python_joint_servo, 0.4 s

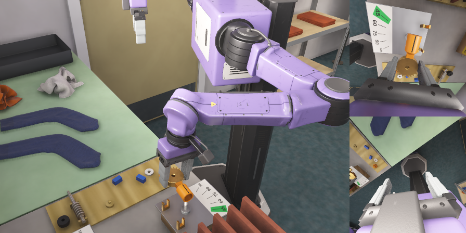R joints 136 8 81 94 102 105 -133, 352 70 364, 0 0 -100, 0 -100 0, 94. L joints 96 119 81 130 -65 -100 -28, 313 480 134, 10 1 -99, 93 34 10, 54. Torso joints 729. Base. Camera 419 1063 749, -15 -80 -58, -98 18 0
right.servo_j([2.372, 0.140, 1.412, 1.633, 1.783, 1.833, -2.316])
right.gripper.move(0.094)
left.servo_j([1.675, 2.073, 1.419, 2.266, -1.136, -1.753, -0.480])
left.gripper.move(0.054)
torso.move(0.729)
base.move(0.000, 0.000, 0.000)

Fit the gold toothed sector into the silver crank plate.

right.servo_j([2.372, 0.141, 1.412, 1.635, 1.783, 1.832, -2.315])
left.servo_j([1.618, 2.084, 1.467, 2.223, -1.109, -1.775, -0.155])
left.gripper.move(0.044)
